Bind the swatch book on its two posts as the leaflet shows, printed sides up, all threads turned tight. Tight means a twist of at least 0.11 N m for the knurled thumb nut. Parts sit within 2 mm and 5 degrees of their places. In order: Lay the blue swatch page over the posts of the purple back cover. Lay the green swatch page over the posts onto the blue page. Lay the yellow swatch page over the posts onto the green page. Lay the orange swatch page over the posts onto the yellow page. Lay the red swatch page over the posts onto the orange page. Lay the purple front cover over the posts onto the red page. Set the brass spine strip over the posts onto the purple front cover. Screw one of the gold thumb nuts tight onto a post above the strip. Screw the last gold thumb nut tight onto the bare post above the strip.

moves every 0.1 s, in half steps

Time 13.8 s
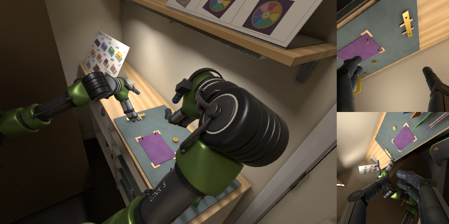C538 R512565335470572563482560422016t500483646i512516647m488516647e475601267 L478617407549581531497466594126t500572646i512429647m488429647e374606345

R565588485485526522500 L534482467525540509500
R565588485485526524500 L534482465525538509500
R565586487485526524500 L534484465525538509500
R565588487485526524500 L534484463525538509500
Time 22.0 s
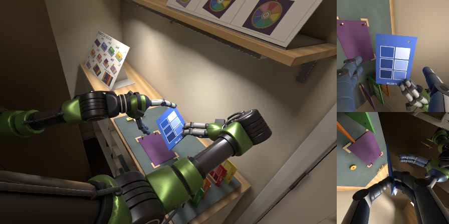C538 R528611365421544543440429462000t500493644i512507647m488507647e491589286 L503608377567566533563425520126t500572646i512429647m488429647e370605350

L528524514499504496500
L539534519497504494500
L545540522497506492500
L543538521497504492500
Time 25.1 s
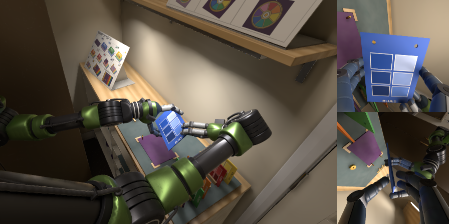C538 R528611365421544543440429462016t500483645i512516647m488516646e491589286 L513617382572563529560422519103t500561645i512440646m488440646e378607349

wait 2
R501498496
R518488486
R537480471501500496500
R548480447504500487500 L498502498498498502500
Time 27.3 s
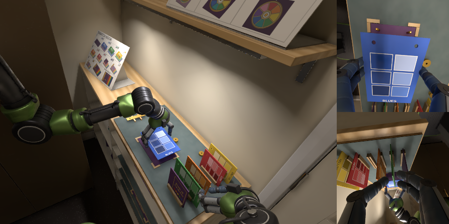C538 R544628317464574557415500447016t500483645i512516647m488516646e466605259 L504645386502600501585498553103t500561645i512440646m488440646e405606355

hold
L496502499
L496500499500500500500
hold
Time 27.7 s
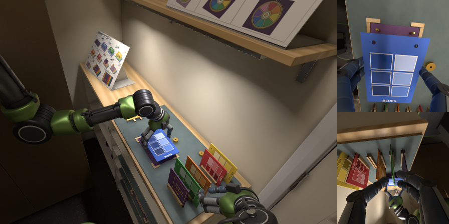C538 R544628317465574557415500447016t500483645i512516647m488516646e466605259 L503648386500600500584500554103t500561645i512440646m488440646e405606355

hold
R497506506 L497502504
R492514513 L491506511498500498500
R483528524500498500500 L484512520497500496500
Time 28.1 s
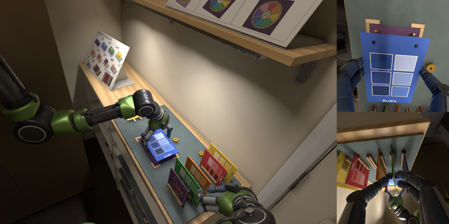C538 R544629319464574557415500447016t500483645i512516647m488516646e466605259 L503648387501600500584500554103t500561645i512440646m488440646e405606355

R480536531 L481514525495500495500
R480534529 L483512520
R484524520t500503501i500495500m500497501 L490508513497500496500
R491512509t500504501m500496501 L495506505
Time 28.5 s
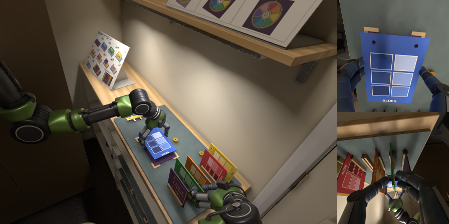C538 R541635323464574556416500446015t500483645i512515647m488516646e463605260 L500650390503600498584499553103t500561645i512440646m488440646e402607355

R497506504t500504500i500494500m500496500 L496508501
Rt500506500i500494500m500494500 L498510498
Rt500506500i500494500m500494500 L498512498
Rt500505500i500494500 L498508500
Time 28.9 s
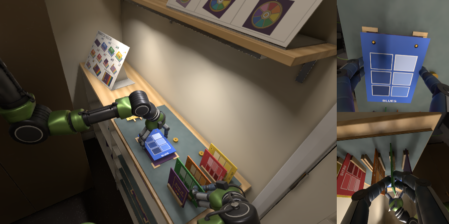C538 R541636323464574556416500446003t500489646i512508647m488510647e463606260 L500652390503600498584499554103t500561645i512440646m488440646e402607355

Ri500498500m500494500 L498504500
Rt500508496i500493496m500494497 L498502500
Rt500517491i500486493m500488494
Rt500523486i500482490m500484490
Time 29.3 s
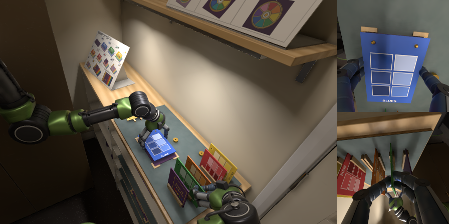C538 R541636323464574556416500446000t500492645i512507647m488507647e463606260 L500653390503600498584498554103t500561645i512440646m488440646e402607355

hold
Rt500521488i500481491m500484492
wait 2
L498504500
L498512500
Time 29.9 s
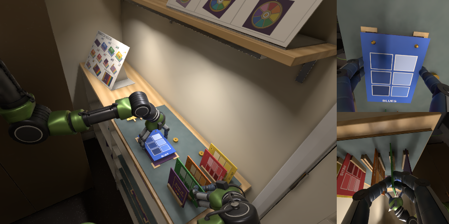C538 R540636323464574556416500446000t500493644i512507647m488507646e463606260 L500653390503600498584498554103t500561645i512440646m488440646e402607355

L498516500
L498516498t500489501i500509501m500509501
Lt500496501i500503501m500503501
Lt500501500i500499500m500499500
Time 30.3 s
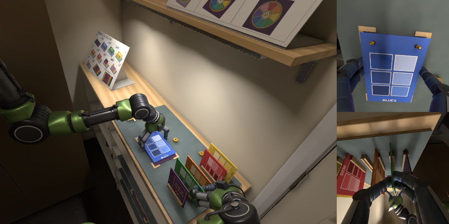C538 R540636323464574556416500446000t500493644i512507647m488507646e463605260 L500656390503600498584499554105t500561645i512439646m488439646e402607355

Lt500502500i500498500m500498500
L498504500t500503500i500497500m500497500
Lt500504500i500496500m500496500
Lt500510500i500490501m500491500
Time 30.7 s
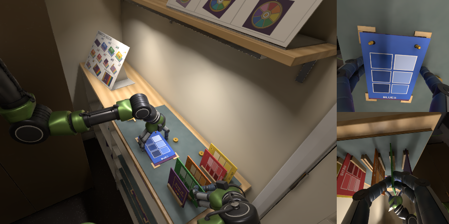C538 R541636323464574556416500446000t500493644i512507647m488507646e463605260 L500656390503600498584499553113t500566645i512436646m488435646e402607355

Lt500508500i500489500
Li500490500
Li500495500
Rt500520489i500480490
Lm500501501
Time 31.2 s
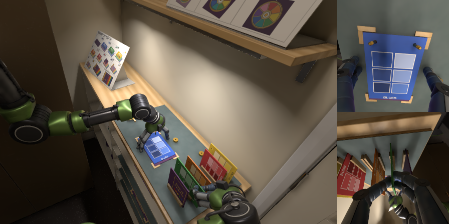C538 R541636323464574556416500446000t500493644i512507647m488507646e463606260 L500656390503600498584499554126t500573645i512424646m488428646e402607355

L498498498i500502501
L498484498i500503501
L498466498i500503501
L498434498503500496500i500503500
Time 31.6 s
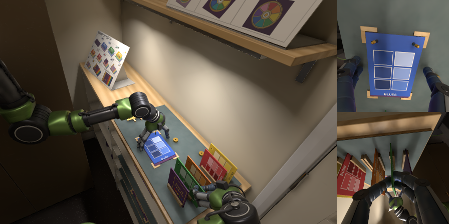C538 R541636323464574556416500446000t500493644i512507647m488507646e463606260 L500653390503600498584499554126t500573645i512427647m488429647e402607355

L499408494507502491500
L500390486512504482500i500502500
L503384477517506474500
L502384471522508467500
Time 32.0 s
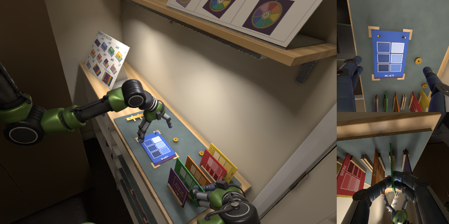C538 R541636323464574556416500446000t500493644i512507647m488507646e463606260 L501634388515599505585485551126t500573645i512429647m488429647e399607353

L502384469524510465500
R498496498 L502386469524510465500
R498492500 L504392471524510465500
R498470500 L504414471524508465500
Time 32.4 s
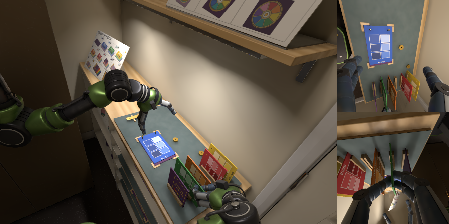C538 R540635323464574556416500446000t500493644i512507647m488507646e463605260 L502617383533593517582463543126t500573645i512429647m488429647e392608351

R498444500 L504438471526508464500
R498412500 L504468471525510462500
R498392498 L504486471525510462500
R498382498 L502498471524510465500
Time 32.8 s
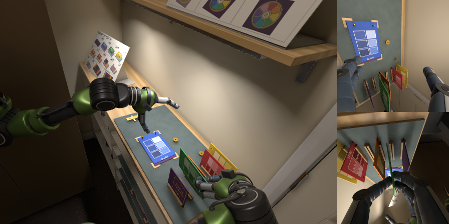C538 R541623323464574556416500446000t500493644i512506646m488507646e466605260 L504608379553580528574440531126t500573645i512429647m488429647e381607350

R498384502500500502500 L503502473520508469500
R494406515497500508500 L501502480515508476500
R490434530494500517500 L502502488510506485500
R484470550489502528500 L499500494
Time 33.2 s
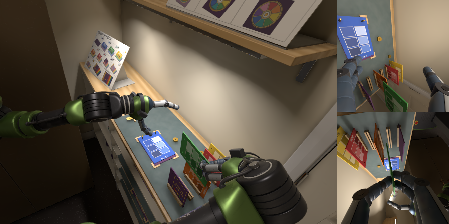C538 R540605326460574555416494447000t500493644i512506646m488507646e473603263 L505608375567567533564426520126t500573645i512429647m488429647e373606350

R481494567489502536500
R478508578487504540500
R476512580485504540500
R476514580485504540500
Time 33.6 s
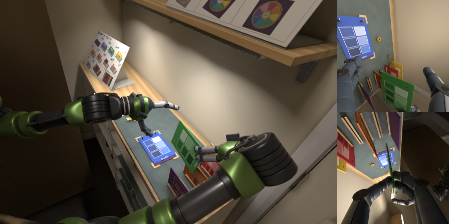C538 R536606340444567550419469450000t500493644i512506646m488507646e480599270 L505608375567566533564426520126t500573645i512429647m488429647e373606350

R476514580485504540500
R478514578485504542500
R478514578485504540500
R476514578485504540500
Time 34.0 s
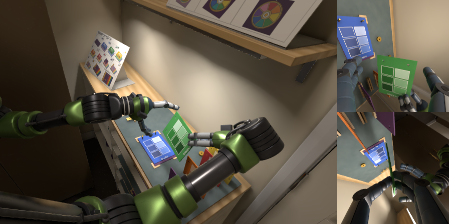C538 R532608353430555545429445456000t500493644i512506646m488507646e486594278 L505608375567566533564426520126t500573645i512429647m488429647e372606350

R476514576485504538500
R480510561488504532500
R486506544491502523500
R491502523496502513500t500519490i500480489m500483492
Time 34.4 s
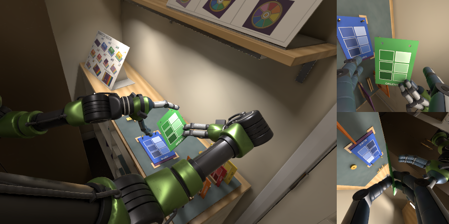C538 R528610364421544543440430461000t500493644i512506646m488507646e491589285 L505608375567567533564426520126t500573645i512429647m488429647e372606350

hold
hold
hold
hold
hold
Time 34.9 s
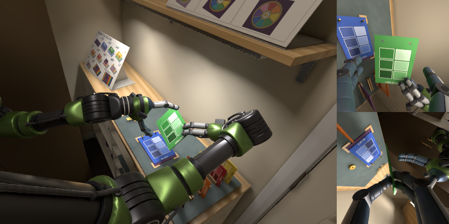C538 R528610365421543543441429462000t500493644i512506646m488507646e491589286 L505608375567566533564426520126t500573645i512429647m488429647e372606350

hold
R500500498
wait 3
L508508503500500498500
L519518508501500496500
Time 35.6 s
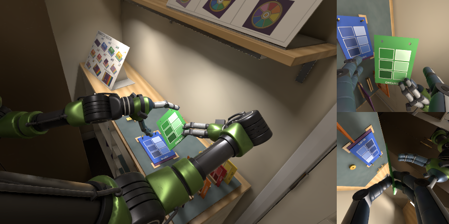C538 R528610364421543543441429462000t500493644i512506646m488507646e491589286 L505609375567566533564426520126t500573645i512429647m488429647e373606350

L536532513503500492500
L545540516505500489500
L540536515503500490500
L530526510503500492500
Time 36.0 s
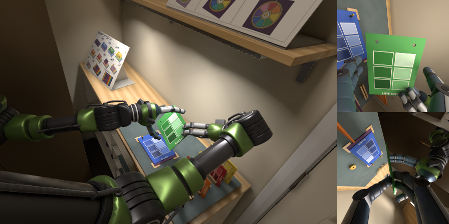C538 R528610365421543543441429462000t500493644i512506646m488507646e491589286 L513615378571562534559422519126t500573645i512429647m488429647e377607350

hold
L504504501
hold
hold
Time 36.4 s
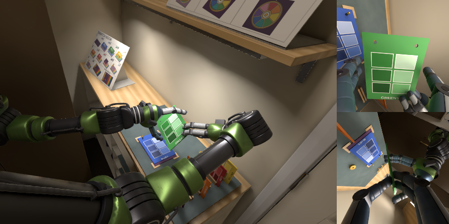C538 R528610364421543543441429462000t500493644i512506646m488507646e491589286 L514617379572560535558421518126t500573645i512429647m488429647e378607350

hold
Lt500490501i500508500m500507500
Lt500487501i500511500m500511500
Lt500488500i500511499m500510499
Lt500490499i500510499m500510499
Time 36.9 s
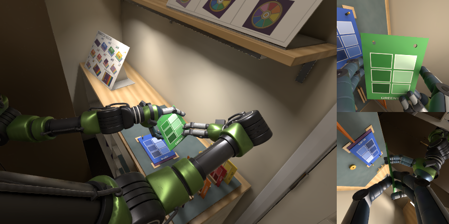C538 R528610364421543543441429462000t500493644i512506646m488507646e491589286 L514617379572560535558421518107t500562646i512439647m488439647e378607350

Lt500501500i500499500m500499500
Ri500480489m500482491 Lt500495501i500503501m500502501
Lt500489502i500507502m500506502
Lt500485502i500511502m500510502
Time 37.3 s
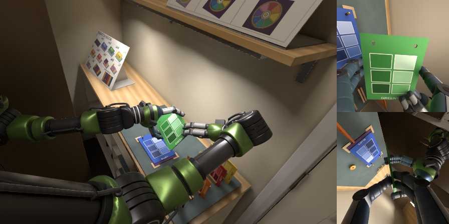C538 R528610364421543543441429462000t500493644i512506646m488507646e491589286 L514617379572560535558421518104t500560646i512440647m488440647e378607350

hold
Lt500485501i500513501m500512501
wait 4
Rt500510496i500489495m500491496
Rt500501500i500499500m500499500
Rt500499500i500501500m500501500
Rt500498500i500503500m500503500
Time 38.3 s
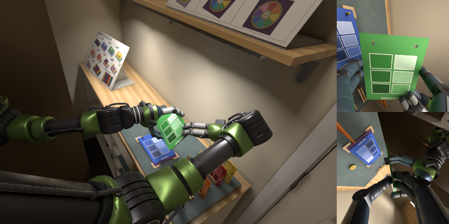C538 R528610364421543543441429462001t500491645i512508647m488509647e491589286 L514617379572560535558421518103t500560645i512441646m488441647e378607350

Rt500497499i500503499m500504499
Rt500493499i500508499m500507499
Rt500492500i500507500m500506500
Rt500495501
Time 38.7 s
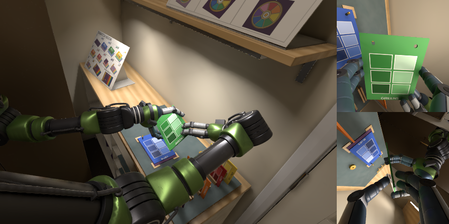C538 R528610365421543543441429462014t500484645i512514646m488515646e491589286 L514617379572560535558421518103t500560645i512441646m488441647e378607350

hold
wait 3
R505494495
R519488487
R541482476501500494500
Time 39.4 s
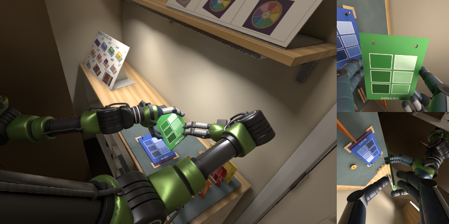C538 R530609363421543543441429462016t500483645i512516646m488516647e492588286 L514617379572560535558421518103t500560645i512441646m488441647e378607350

R566482463504500487500 L498502498498500502500
R579490457509498477500 L494506503495498509500
R583502457512498468500 L491516505488496518500
R579514459513496462500 L487524508483494526500
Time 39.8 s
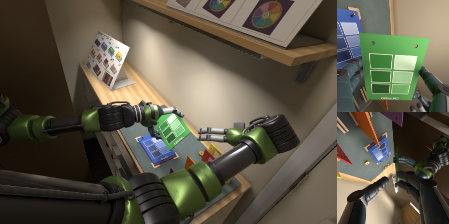C538 R544609357427552545432440458016t500483645i512516646m488516647e498585284 L514619379567566533563425523103t500560645i512441646m488441647e379607350

R576520462513496460500 L483532508480492533500
R576520462515496460500 L483532510478492535500
R574520464515498460500 L483534510478492535500
R574522462515498458500 L483534512479492537500
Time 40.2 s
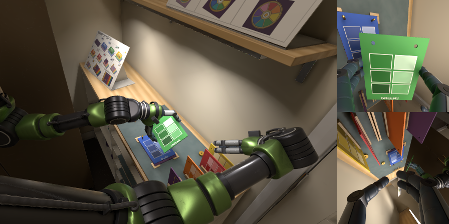C538 R558613351440564548421463451016t500483645i512516646m488516647e500585280 L511625381550582526575443535103t500560645i512441646m488441647e384607350

R574522462515498458500 L483536510479492537500
R574528462515496458500 L481534513479492537500
R574538462515496460500 L481536513479492537500
R566554467513498464500 L483536512479490537500
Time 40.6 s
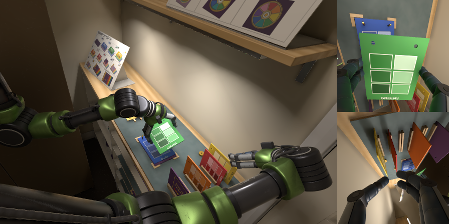C538 R572619344456572553416488447016t500483645i512516646m488516647e501585276 L507632383529594516583466544103t500560645i512441646m488441647e392608351

R555566473510500470500 L483536512479490537500
R536560481507500479500 L483544512478492535500
R517536490504500487500 L483558512478492535500
L485564510482494529500
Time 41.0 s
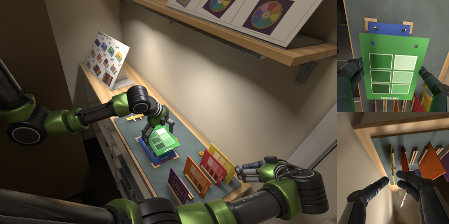C538 R579628341464574556416499446016t500483645i512516646m488516647e502586273 L505640385510599506585488551103t500560645i512441646m488441647e402607353

L489560508487494522500
R496498501 L493542505
L496522503497498504500
L496506501
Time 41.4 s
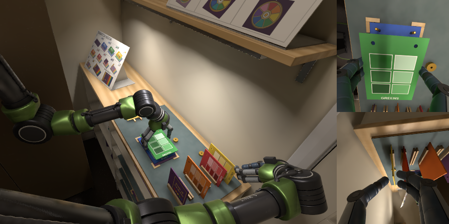C538 R579628341464574557416500446016t500483645i512516646m488516647e501586273 L503648386500600500584500554103t500560645i512441646m488441647e405606355

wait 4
R496496501
hold
hold
hold
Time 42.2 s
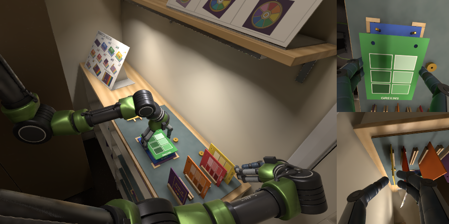C538 R579628341464574557416500447016t500483645i512516646m488516647e501586273 L503648386500600500584500554103t500560645i512441646m488441647e405606355

R493506505 L495502505
R489514511 L491504511499502496500
R483526522 L484510520499502494500
R480532529 L481510525499502492500
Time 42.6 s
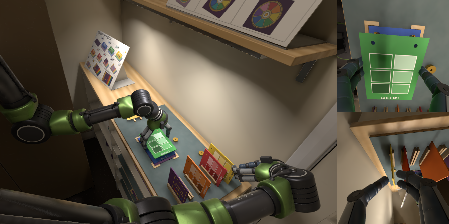C538 R577631344464574557416500446016t500483645i512516646m488516647e500586274 L502650388502600499585498553103t500560645i512441646m488441647e404607355

R479530527 L483510520
R486520518t500504500i500496500m500496500 L490506513499500496500
R491510509t500505500i500495500m500495500 L495506507
Rt500505500m500495500 L498508502500500498500
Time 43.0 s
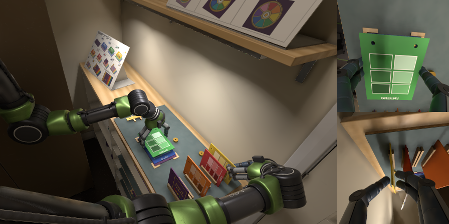C538 R575635347464574557416500446011t500486645i512513647m488514647e499587275 L500651390504600499585497553103t500560645i512441646m488441647e401607354

Rt500505500i500495500m500495500 L498510500
Rt500505500i500495500m500495500 L498512498
Rt500505500i500495500m500495500
Rt500505500i500495500m500494500 L498506500
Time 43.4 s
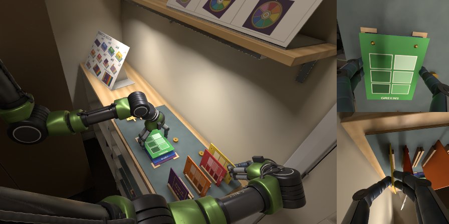C538 R575635347464574557416500446001t500491646i512509647m488509647e499587275 L500653390505600499585497553103t500560645i512441646m488441647e401607354

Rt500505498i500497498m500496498
Rt500513493i500490495m500490495
Rt500521487i500484491m500484491
Rt500521487i500483491m500483491
Rt500521488i500482492m500482491
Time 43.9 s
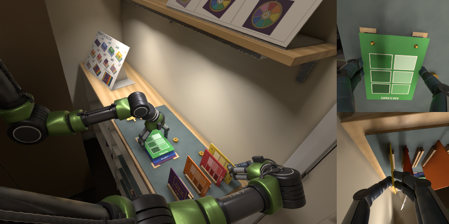C538 R575635347464574557416500446000t500493644i512507646m488507646e499587275 L500653390505600499585497553103t500560645i512441646m488441647e401607354

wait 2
L498506498
R498494500 L498512498
R498480500 L498516498
R498460500 L498512500t500488502i500508502m500507501
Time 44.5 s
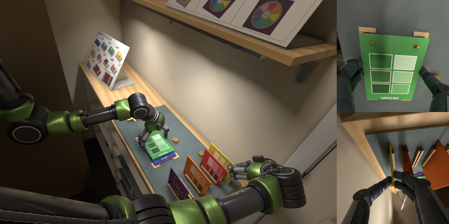C538 R575634347464574556416500446000t500493644i512507646m488507646e499587275 L500655390505600499585497553103t500560645i512440646m488440647e400607354

R498428500 Lt500496501i500503501m500503501
R498400500 Lt500501500i500500501m500500501
R498382500 Lt500503500i500499500m500499500
R496378501 L496498501t500504500i500498500m500498500
